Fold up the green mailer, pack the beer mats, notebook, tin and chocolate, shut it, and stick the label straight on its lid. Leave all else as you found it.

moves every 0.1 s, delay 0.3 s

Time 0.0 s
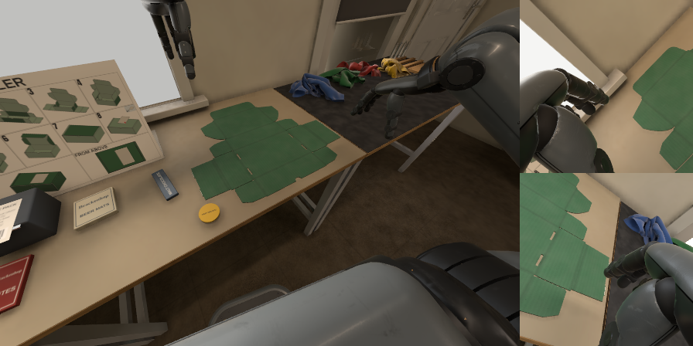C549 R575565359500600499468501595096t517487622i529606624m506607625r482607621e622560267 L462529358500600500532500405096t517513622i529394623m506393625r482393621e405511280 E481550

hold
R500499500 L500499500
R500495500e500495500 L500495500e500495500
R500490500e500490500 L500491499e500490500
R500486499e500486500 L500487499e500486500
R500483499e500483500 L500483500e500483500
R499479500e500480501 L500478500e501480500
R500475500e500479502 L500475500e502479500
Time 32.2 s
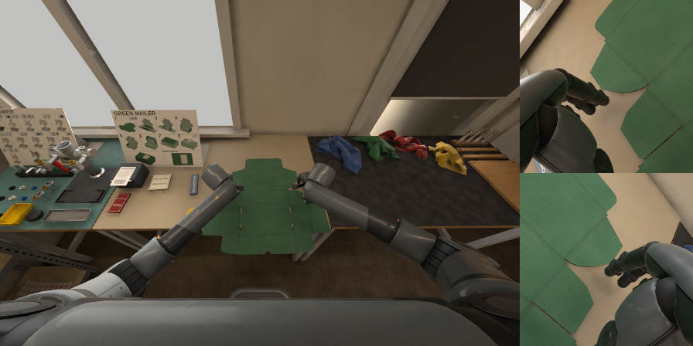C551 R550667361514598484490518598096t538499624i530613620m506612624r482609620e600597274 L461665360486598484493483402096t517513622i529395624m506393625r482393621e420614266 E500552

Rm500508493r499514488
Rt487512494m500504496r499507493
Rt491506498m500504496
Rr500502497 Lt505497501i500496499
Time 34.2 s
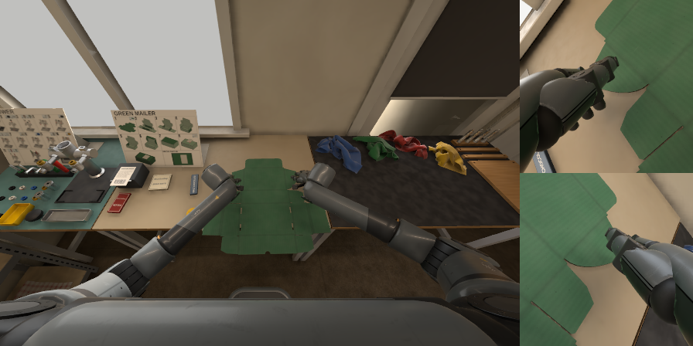C551 R550667361514598484490518598028t558603573i533643597m506653601r478645596e600597274 L461665360486598484493483402000t567404579i528415607m506411613r484417607e420614266 E500552

Lt522528510
Lt520531510
Lt511533510
Lt505531510
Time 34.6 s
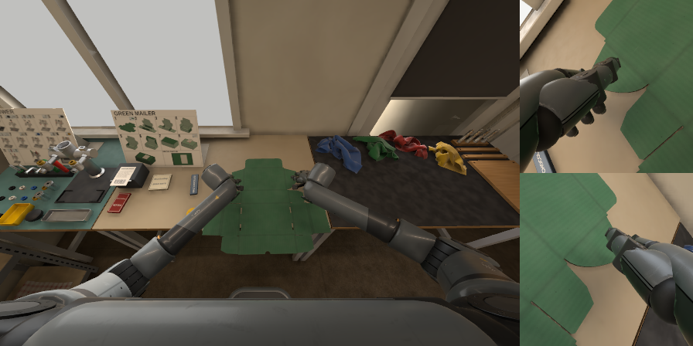C551 R550667361514598484490518598028t558603573i533643597m506653601r478645596e600597274 L461665360486598484493483402000t578417584i527419605m506415611r484421605e420614266 E500552

Lt501530509
Lt497531508
Lt494533506
Lt491535504
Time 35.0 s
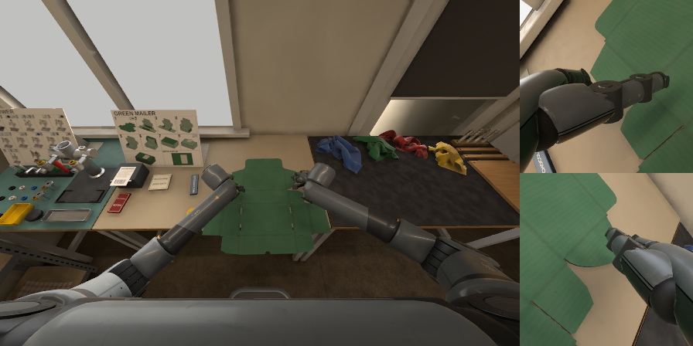C551 R550667361514598484490518598028t558603573i533643597m506653601r478645596e600597274 L461665360486598484493483402023t593456597i527419605m506415611r484421605e420614266 E500552

Lt488534502
Lt485526503
Lt484516505
Lt483508506
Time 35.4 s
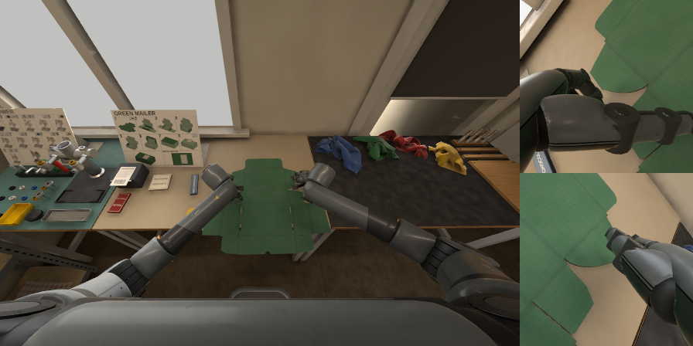C551 R550667361514598484490518598028t558603573i533643597m506653601r478645596e600597274 L461665360486598484493483402062t585496605i527419605m506415611r484421605e420614266 E500552

R499503487501497501500 L500499507501502499500t482504507
R498507466503490503500 L500499519502505498500t482502506
R499511450505485505500 L499498528502506497500t482501505
R499512446505484505500 L500497530503507497500t481500505
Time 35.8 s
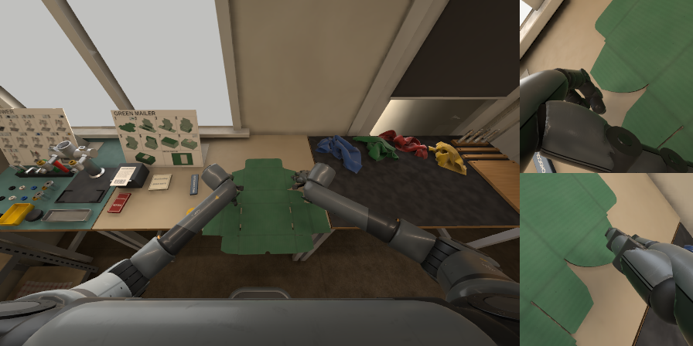C551 R550667360514598484490517598028t558603573i533643597m506653601r478645596e601598272 L461665360486598484493483402084t565517612i527419605m506415611r484421605e420614266 E500552

R498512446504485505500 L500497530503508497500t481500504
R497512446504485505500e519484461 L499498530503507496500t481499502
R497513446504484506500 L499498531503507496500t481499501
R497513446504484506500 L500498531504507496500t485499500
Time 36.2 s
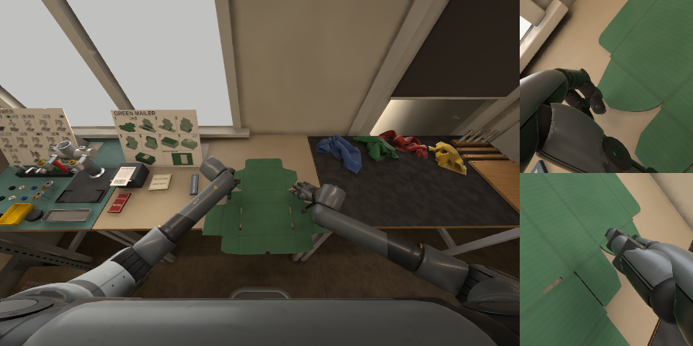C551 R549672337509599494465509593028t558603573i533643597m506653601r478645596e610594254 L461664374489599489481487403085t538519619i527419605m506415611r484421605e421611275 E500552

R497513446505484505500 L500497530504507496500
R498513446505484505500 L500497529503507497500
R498513446504484505500 L499498530503507497500t499500500
R498514446504484505500 L499498531503508496500
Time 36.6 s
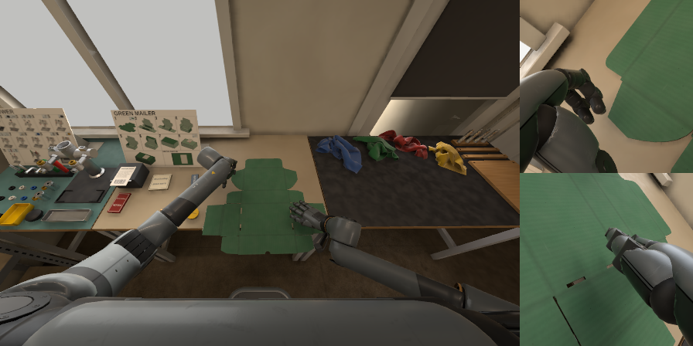C551 R547677313501600503443498582028t558603573i533643597m506653601r478645596e616587236 L461664388494600494469493405083t518517620i527419605m506415611r484421605e423606285 E500552

R499516453504486505500 L500498527503507497500
R499520464502490504500 L500498520503505498500
R499523477501494502500 L500499512502503498500
R500523490 L500500506
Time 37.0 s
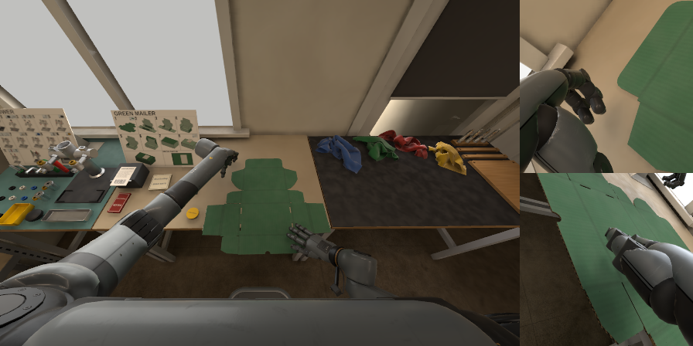C551 R546682292493599508428489568028t558603573i533643597m506653601r478645596e615583220 L461663400498600498460497409083t517517620i527419605m506415611r484421605e427599295 E500552

R500521498
R500518501
R500513500 L500506499
R500507500500500500500 L500517499
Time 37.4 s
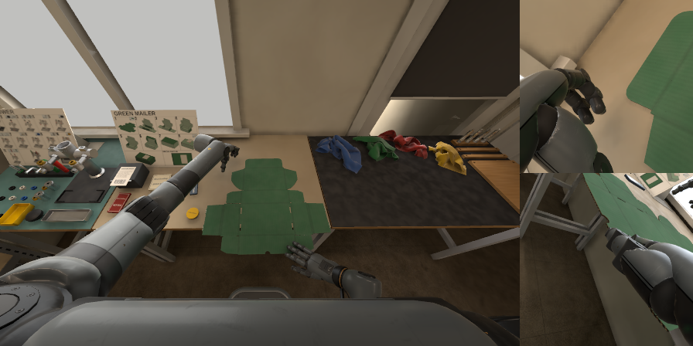C551 R546691284489599509423486562028t558603573i533643597m506653601r478645596e610588217 L461663404500600500456500410083t517517620i527419605m506415611r484421605e429596298 E500552

Rr500499501 L500525499
Rm500499502 L500528500
Rr500500499 L500530499
Rm500499501r500499500 L501530499
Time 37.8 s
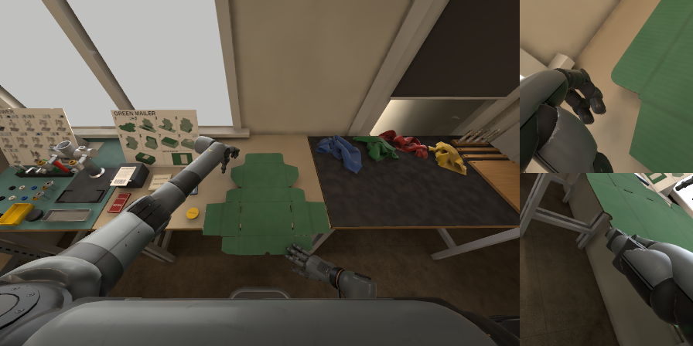C551 R545696284489599510423485562029t558603573i533643597m506654600r478645597e609591217 L461669404500600500456500410083t517517620i527419605m506415611r484421605e432596299 E500552

Rm500501499r500501498 L503524493
Rm500499500 L505510485
Rm500502497r500502497 L504502477e477529470
Rr500502496 L505499474t501498501e480527468
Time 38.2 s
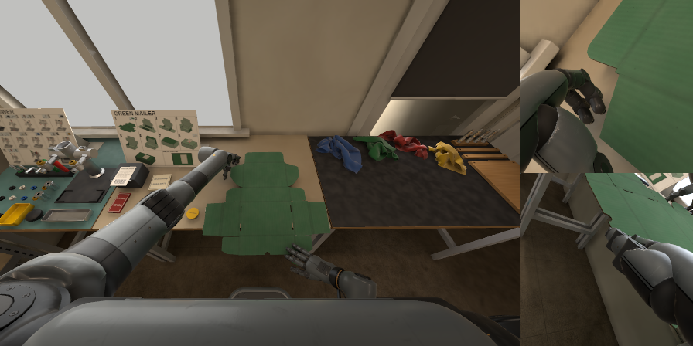C551 R545696284489599510423485562028t558603573i533643597m506652603r478643599e609591217 L462680403500600500456500410083t517517620i527419605m506415611r484421605e441594302 E500552

Rm500501499r500502496 L505496478t501495502e483521473
Rr500502495 L504487487t500499501e486512482
Rm500499501r500503494 L502482495t500502500e489505490
Rr500503494 L500489499
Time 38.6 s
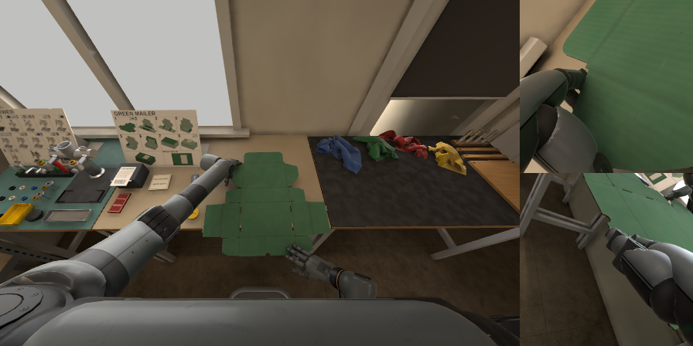C551 R546696284489599510423485562029t558603573i533643597m506654601r478643599e609591217 L464682394500600500456500410083t517516621i527419604m506415611r484421605e433605290 E500552

R500500500r500501500
hold
Rr500498504
R500496500
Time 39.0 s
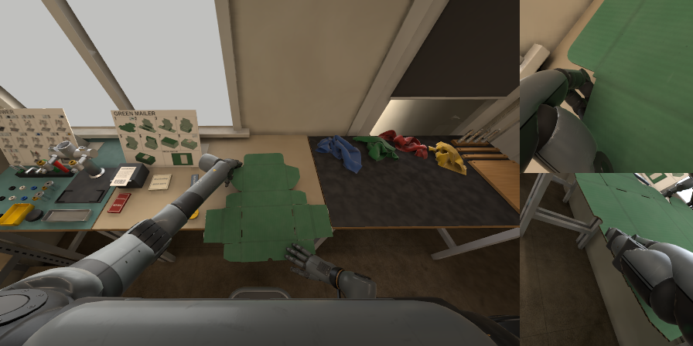C551 R546696284489599509423486562028t558603573i533643597m506653602r478646593e609591217 L464676392500600500456500410083t517516620i527419605m506415611r484421605e430606287 E500552

R500485500
R498477502
R492476507499502500500
R483479515499505499500r500500499
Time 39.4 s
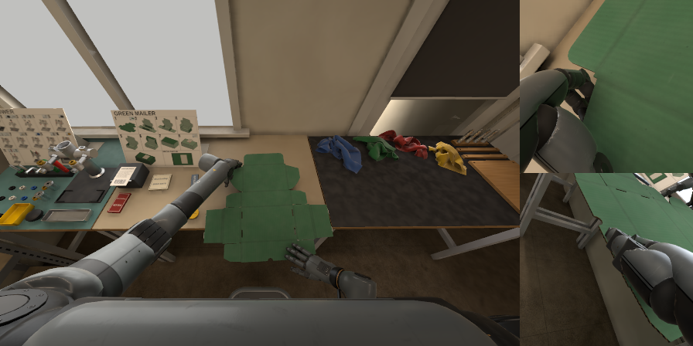C551 R545694284489599509423486562028t558603573i533643597m506653602r478645597e610589217 L464676392500600500456500410083t517517620i527419604m506415611r484421605e429606287 E500552

R472482527498507499500
R464485535498509498500r500500499
R462489537498510498500
R463495535499510499500
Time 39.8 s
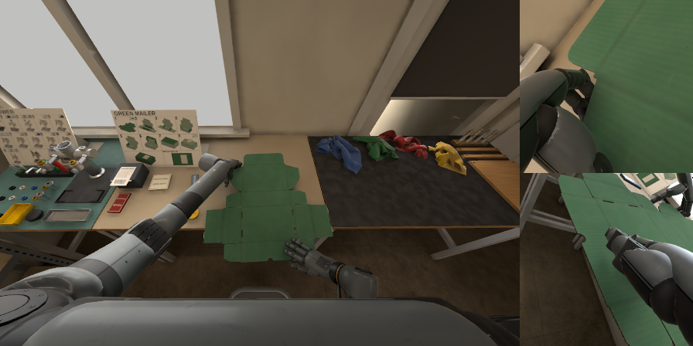C551 R540685290491599509426487566028t558603573i533643597m506653602r478644597e612588222 L464676392500600500456500410083t517517620i527419604m506415611r484421605e429606287 E500552

R468508530499510499500r500500501e470534516
R476517522500508500500e470529509
R488517511
R498515503501502500500
